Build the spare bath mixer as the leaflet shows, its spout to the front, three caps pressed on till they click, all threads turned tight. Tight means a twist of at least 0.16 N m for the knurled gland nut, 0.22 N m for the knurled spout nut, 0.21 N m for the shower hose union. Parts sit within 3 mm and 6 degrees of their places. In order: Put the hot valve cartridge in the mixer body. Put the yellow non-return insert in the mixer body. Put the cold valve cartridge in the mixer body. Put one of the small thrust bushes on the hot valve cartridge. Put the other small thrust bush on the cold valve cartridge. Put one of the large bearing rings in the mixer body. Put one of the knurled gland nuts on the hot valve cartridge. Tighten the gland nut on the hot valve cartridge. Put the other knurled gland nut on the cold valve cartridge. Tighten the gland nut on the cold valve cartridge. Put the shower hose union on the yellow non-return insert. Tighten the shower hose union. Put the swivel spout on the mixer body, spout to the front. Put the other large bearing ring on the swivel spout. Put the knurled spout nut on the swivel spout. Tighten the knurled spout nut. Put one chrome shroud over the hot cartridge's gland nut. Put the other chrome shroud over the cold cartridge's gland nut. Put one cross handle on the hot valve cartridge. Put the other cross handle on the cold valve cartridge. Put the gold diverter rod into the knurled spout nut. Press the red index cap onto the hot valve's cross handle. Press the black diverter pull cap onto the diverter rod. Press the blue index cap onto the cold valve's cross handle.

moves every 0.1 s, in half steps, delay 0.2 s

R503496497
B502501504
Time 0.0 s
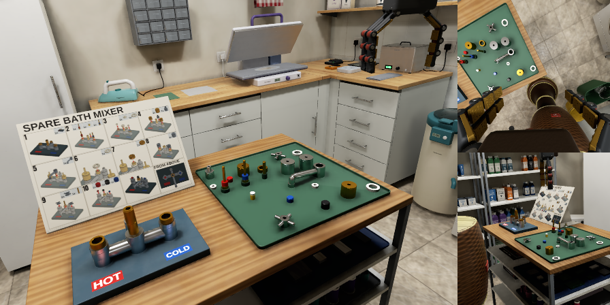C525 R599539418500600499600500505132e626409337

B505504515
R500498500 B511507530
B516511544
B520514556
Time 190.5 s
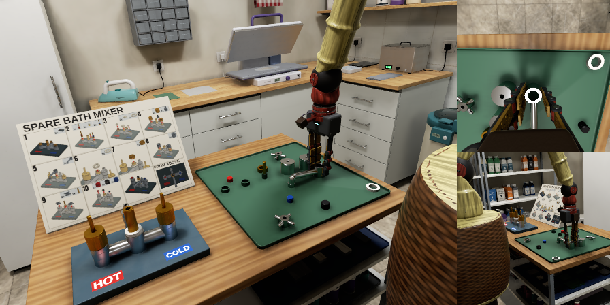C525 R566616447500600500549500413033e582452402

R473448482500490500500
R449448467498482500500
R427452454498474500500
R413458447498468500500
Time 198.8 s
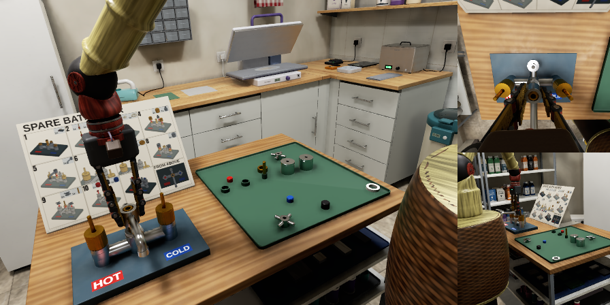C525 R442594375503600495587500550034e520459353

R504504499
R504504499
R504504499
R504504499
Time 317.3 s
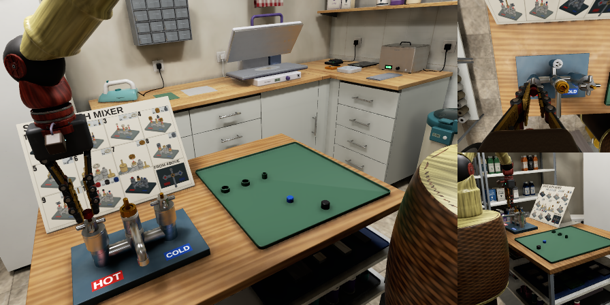C525 R425584366501600500589500546017e515461346

R504504499
R504506499
R502506500
hold
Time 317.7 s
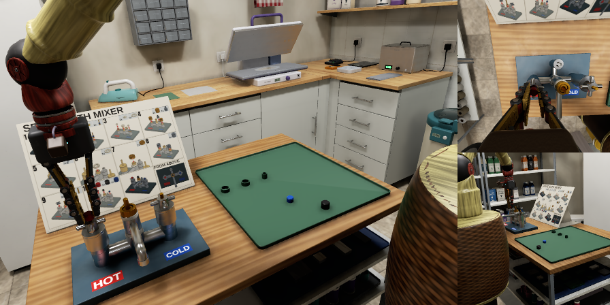C525 R426586366500600500589500546017e515462346

hold
R504496499
hold
hold
hold
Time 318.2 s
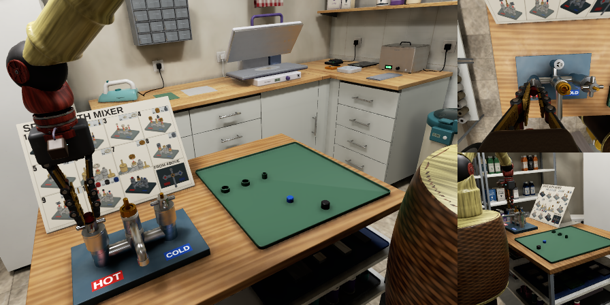C525 R425586366500600500589500546017e515462346

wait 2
R504500499
R504504499
R504508499
R504512501
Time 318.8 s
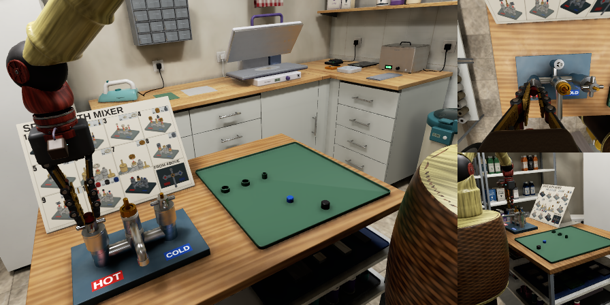C525 R425586366500600500589500546017e515462346

R504514501
hold
hold
R506512499
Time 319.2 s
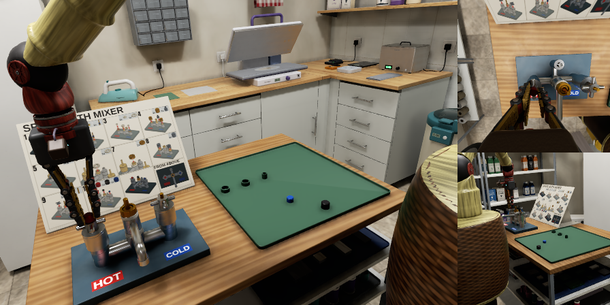C525 R425586366500600500589500546017e514463346

R506504499
R506496499
R506492499
R506490499
hold
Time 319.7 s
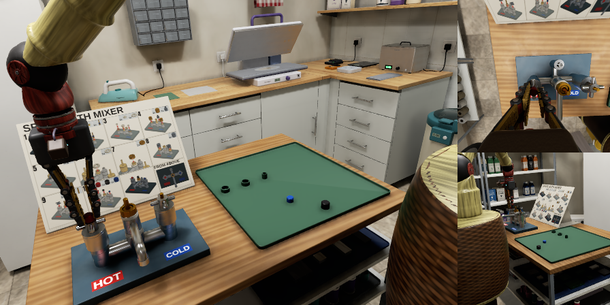C525 R425586366500600500589500546017e515463346

hold
R504490499500500500512
hold
hold
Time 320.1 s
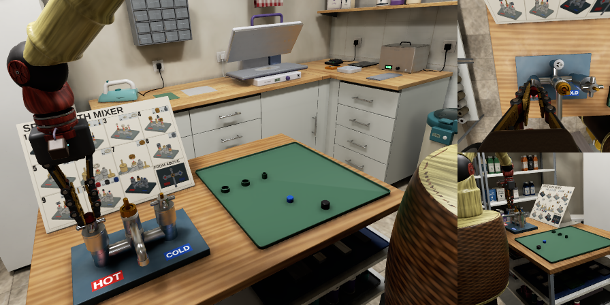C525 R425586366500600500589500546017e515462346

hold
hold
hold
hold
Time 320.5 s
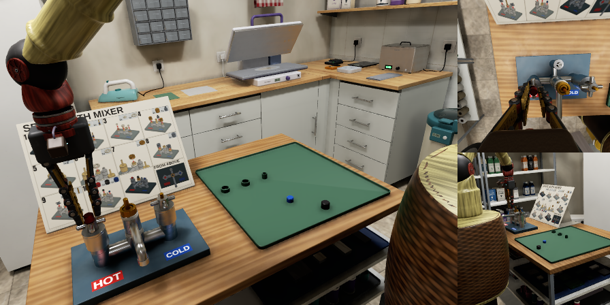C525 R425585366500600500589500546027e515462346

hold
R504494499500500500505
R504478499
R506462501
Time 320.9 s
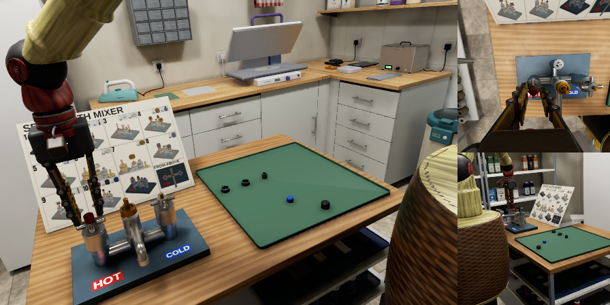C525 R425586366500600500589500546032e515462346

R519448504
R539448509
R566460519
R591478528
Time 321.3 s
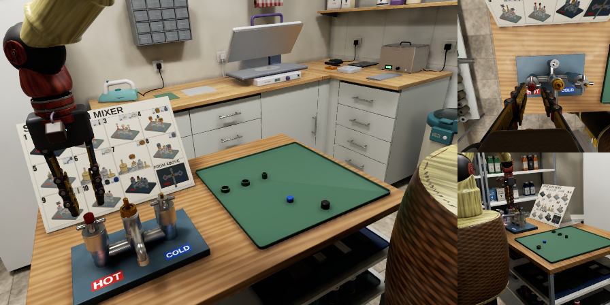C525 R429577367500600500589500546034e520455346

R606498532
R607510534
R606518532
R606520532
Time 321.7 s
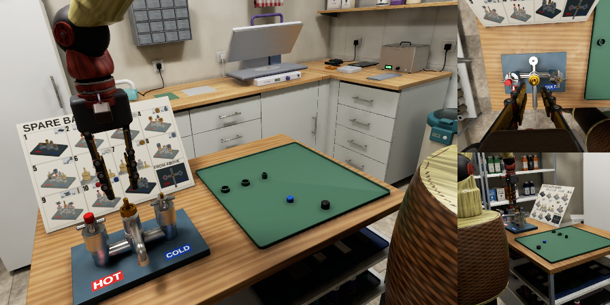C525 R449576373500600500589501546034e531444349

R606522532
R608522532
R607522534
R607522534
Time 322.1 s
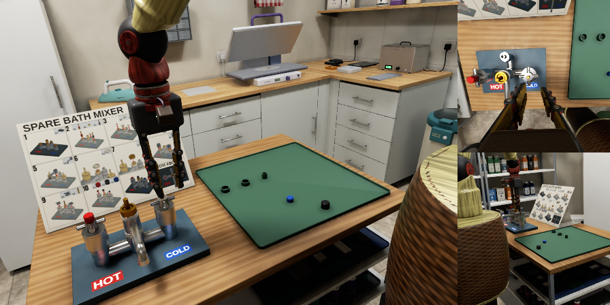C525 R471581379500600500589501546034e542438352

R606522532
R606522532
R606522532
R608522532
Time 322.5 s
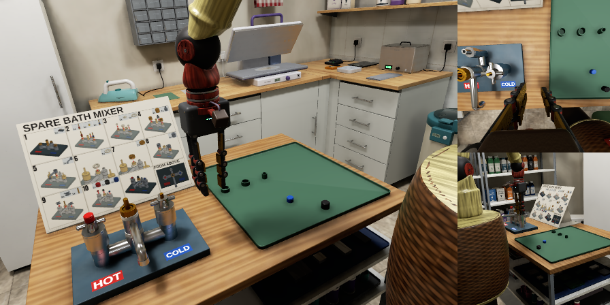C525 R493586386499600499589501546034e551434356

R608522532
R608522532
R607522534
R607522534
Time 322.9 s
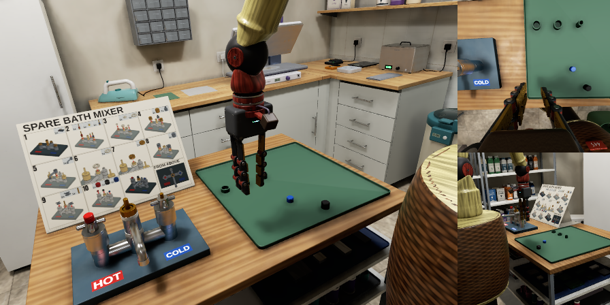C525 R515592393499600499589501546034e560433361

R607522534
R606522532
R604524533
R602528531
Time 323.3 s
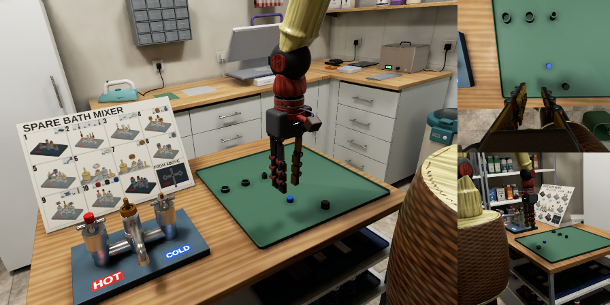C525 R537597400499600499589501546034e568433368

R591530528
R575530523
R549526517
R529522508
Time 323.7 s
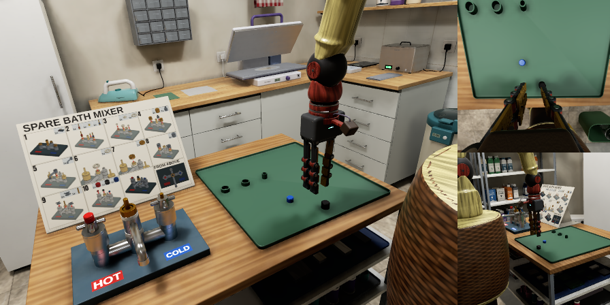C525 R555603405499600499589501546034e576436376

R511510504
hold
R502498500
hold
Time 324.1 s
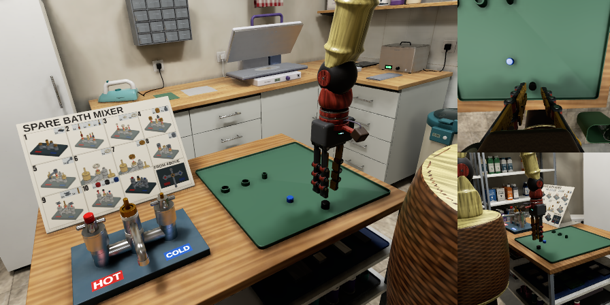C525 R559607406500600499589500546034e576438378

hold
hold
R501508496
R501522494
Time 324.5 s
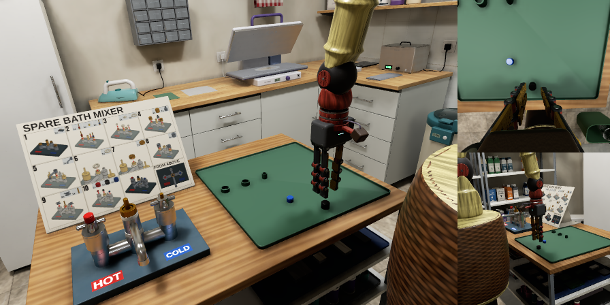C525 R559607406500600499589500546034e576438378

R501536494
R501542498
R503536497
R502522500500500500475
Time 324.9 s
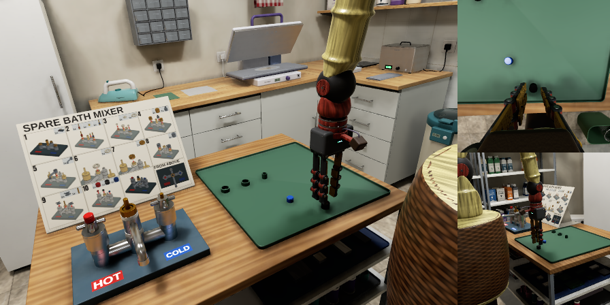C525 R558614405500600499589500546034e573444382

R504510499
hold
R502498500
R502498500
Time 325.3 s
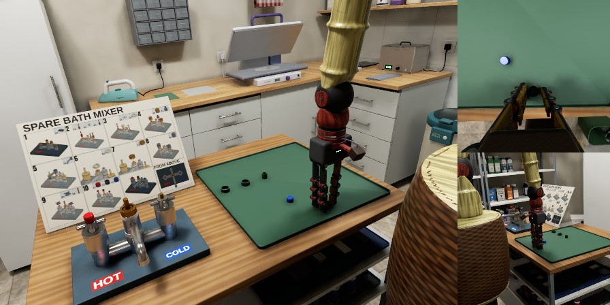C525 R559618405501600499589500546034e572447384

hold
hold
hold
hold
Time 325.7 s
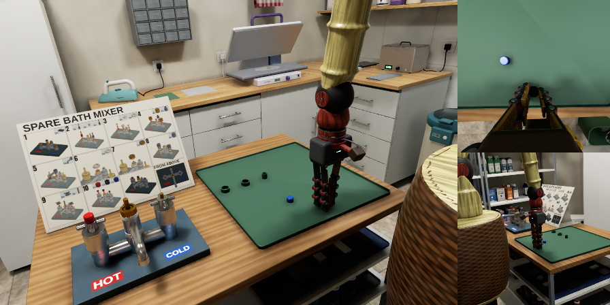C525 R559618405501600499589500546020e572447385

R502486500
R498474499
R477462491
R455458482
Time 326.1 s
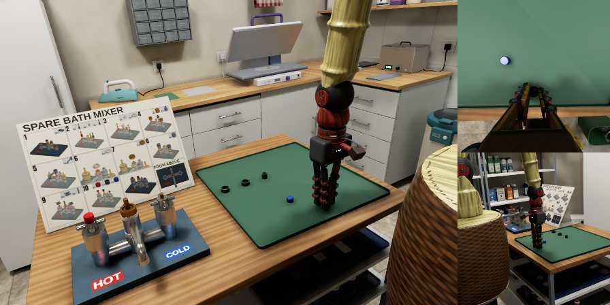C525 R558615406500600499589500546020e572445383

R427454478
R407454473
R396456469
R394460470
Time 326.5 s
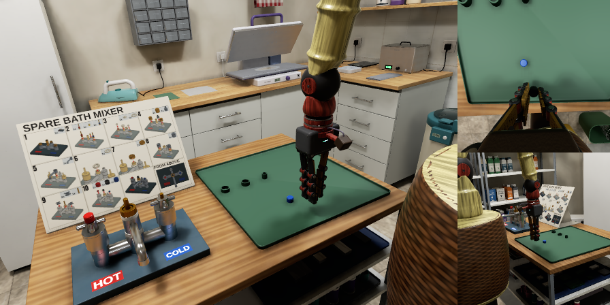C525 R544607402501600500589499546020e567439374

R396462469
R398462469499500502500
R398460469
R396460469
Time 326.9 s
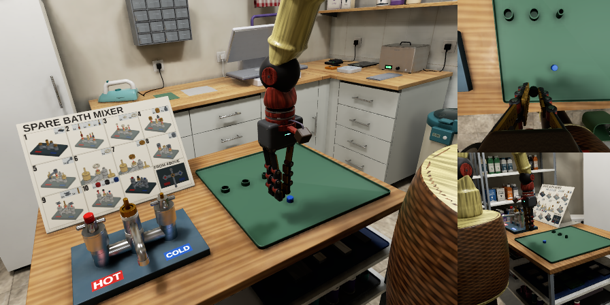C525 R522599396502600500589499546020e559436365

R394460470
R396462469
R396460469
R396460469
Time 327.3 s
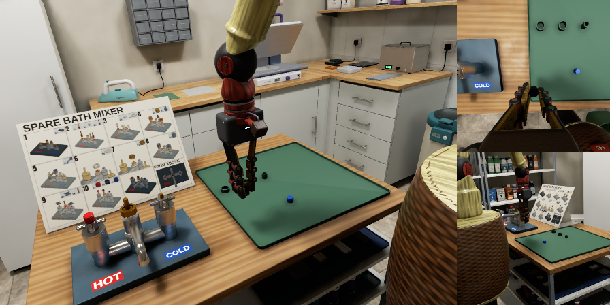C525 R500592390501600500589499546020e551436359

R396460469
R398462471
R398460471
R398460469
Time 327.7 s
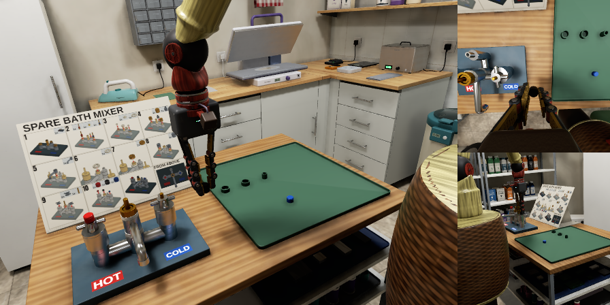C525 R477584384501600500589499546020e543438355

R396462469
R398468469
R407478473
R423488477
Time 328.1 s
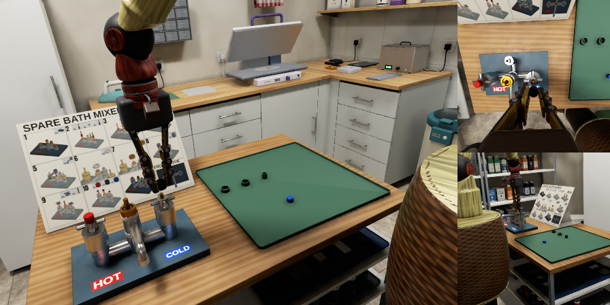C525 R455577378502600500589499546020e534443351

R451502485
R475510490
R495508495
hold
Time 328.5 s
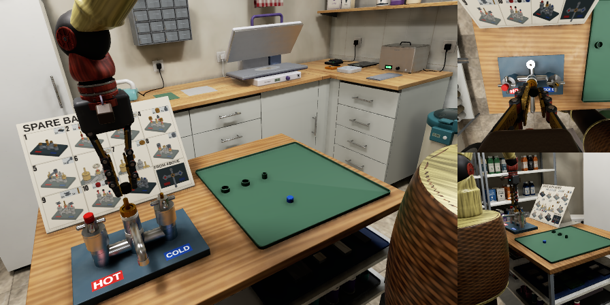C525 R442578374502600500589499546020e527449350

R504496501
hold
R502498500
R502500500
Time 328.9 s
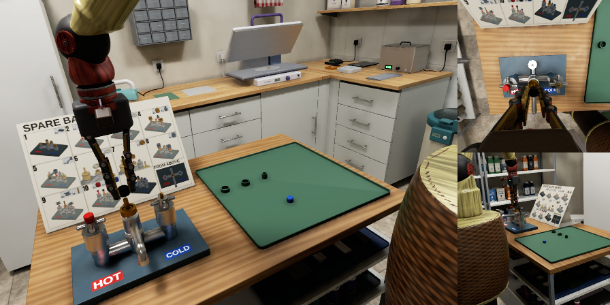C525 R442578374501600500589499546020e526449350

R504500499
R504500499
R504500499
R504502499
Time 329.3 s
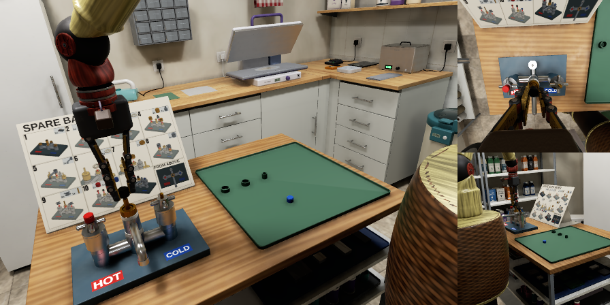C525 R442579374501600500589499546020e526449350

R504504499
R504504499
hold
R504500499
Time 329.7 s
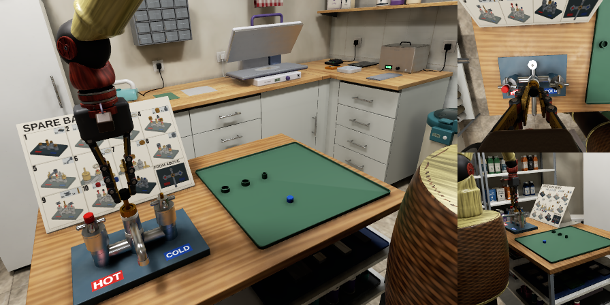C525 R442580374501600500589499546020e526450350

R504502499
R504506499
R502506500
R502506500
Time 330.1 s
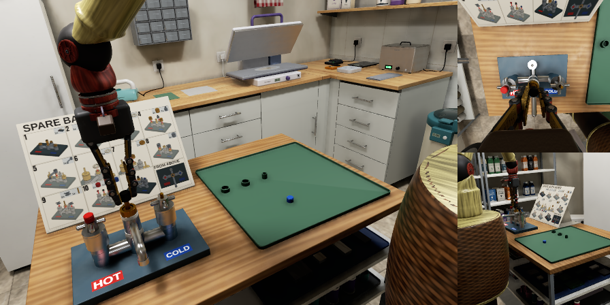C525 R442582374501600500589499546020e525451350

R504506499
hold
hold
R504500499
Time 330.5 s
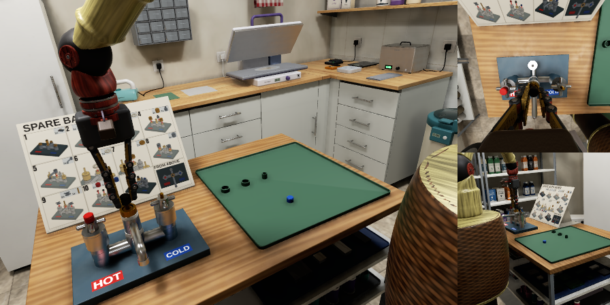C525 R442583374501600500589500546020e525451350

hold
R504504499
R504506499
R506510499
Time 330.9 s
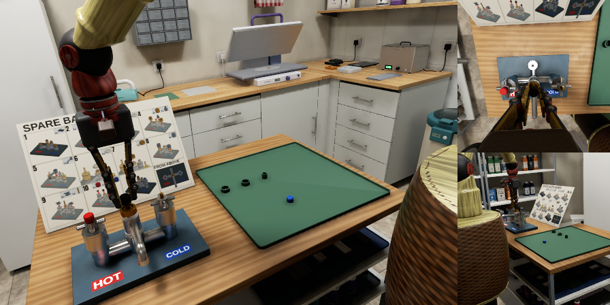C525 R442583374501600500589500546020e525452350

R506514499
hold
R506514499
hold
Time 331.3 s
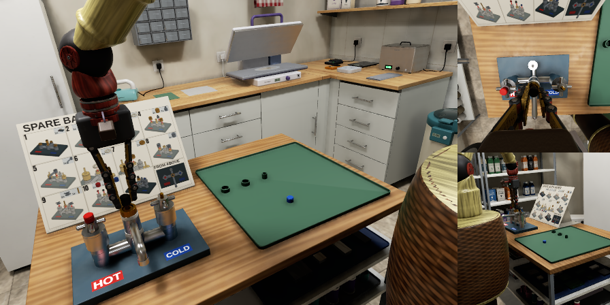C525 R442583374500600500589500546020e524452350

R506510499
R506502499
R506498499
R506496499
hold
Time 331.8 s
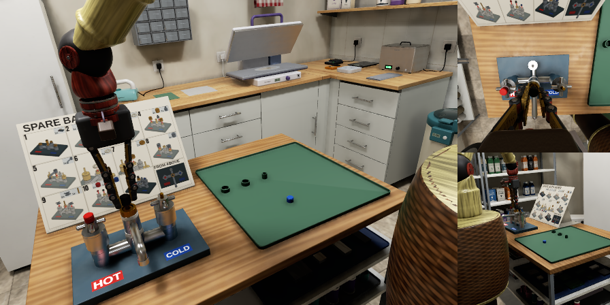C525 R442583374501600500589499546020e524452350

hold
hold
hold
R506496499
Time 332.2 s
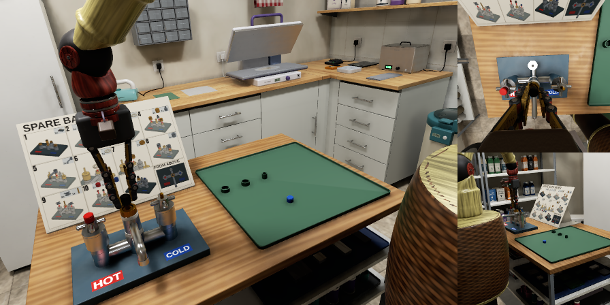C525 R442583374501600500589500546020e525452350

hold
hold
hold
R504496499500500500512
hold
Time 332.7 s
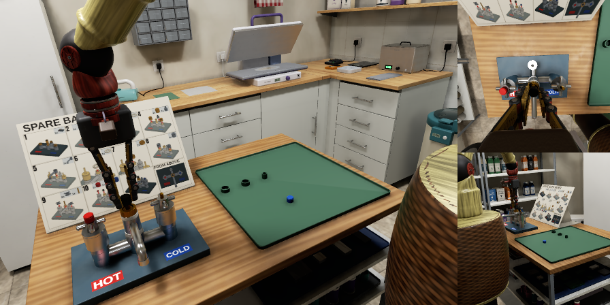C525 R442583374500600500589500546020e525451350

hold
R504496499
hold
hold
R502488500
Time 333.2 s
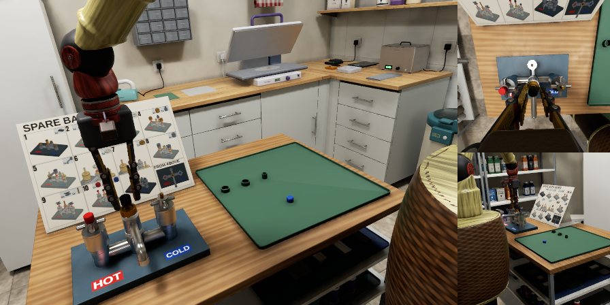C525 R443583374500600500589500546032e525451350

R504472499
R508460500
R515456503
R534466512
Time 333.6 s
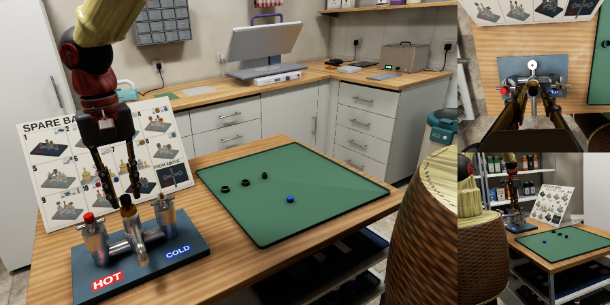C525 R443580374500600500589500546032e527449350

R560484527
R585504537
R599518544
R603526545
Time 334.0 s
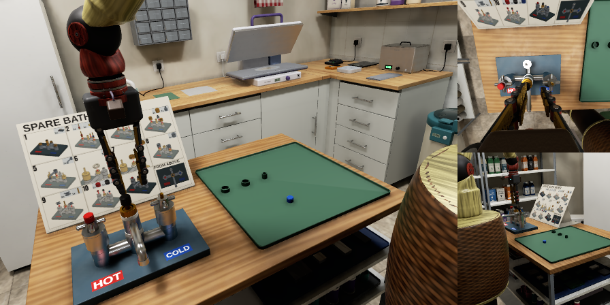C525 R451576378500600500589500546032e534442352

R603530543
R601532544
R601534544
R601532544
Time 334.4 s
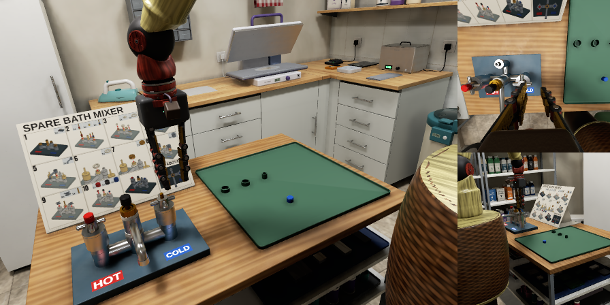C525 R472582387500600500589500546032e543439357

R603532543
R603532545
R601532546
R601534544
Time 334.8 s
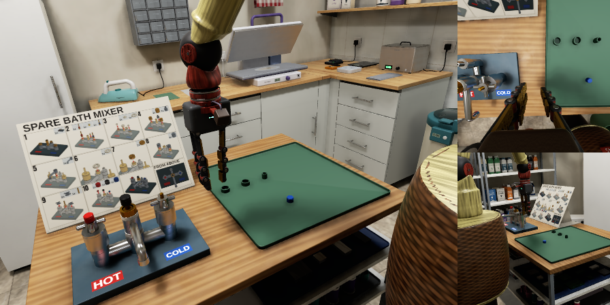C525 R493589396500600499589501546032e550437363

R601534544
R603534543
R603534543
R596532541
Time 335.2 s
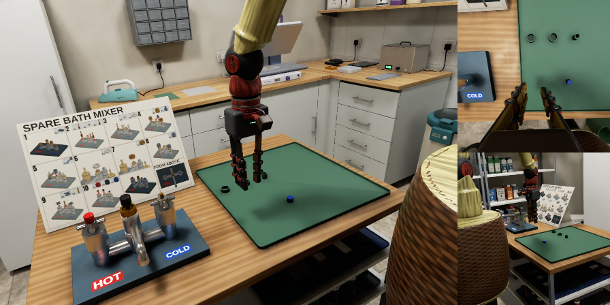C525 R514597405500600499589501546032e558439371

R583530538
R565526530
R543522518
R525514508
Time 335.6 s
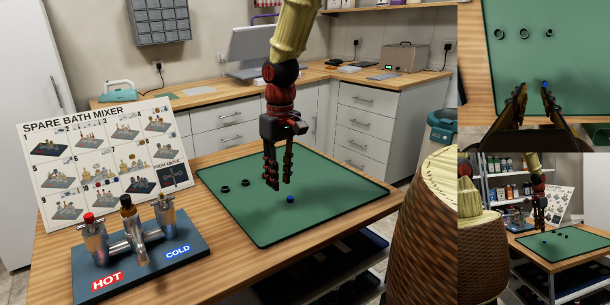C525 R532604413500600499589501546032e564441379

hold
R504498501
hold
hold
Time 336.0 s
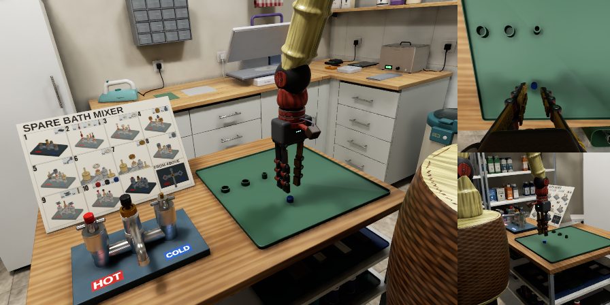C525 R537607415500600499589500546032e565443380

hold
hold
R500498500
hold
hold
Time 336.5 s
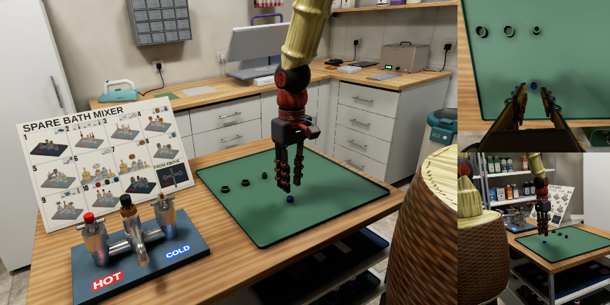C525 R537607415500600500589500546032e564443381

R502496500
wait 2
R506508499
R508520498
R508534498
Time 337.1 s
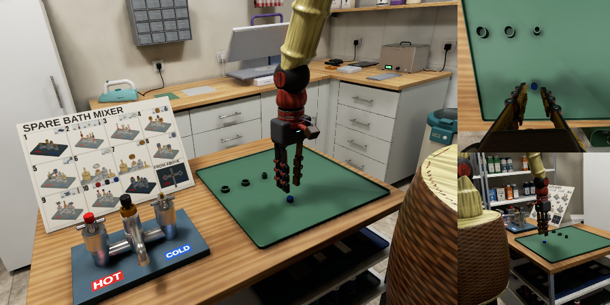C525 R536608415500600500589500546032e564443381

R502540500
R503538497
R504524499500498500475
R504510499
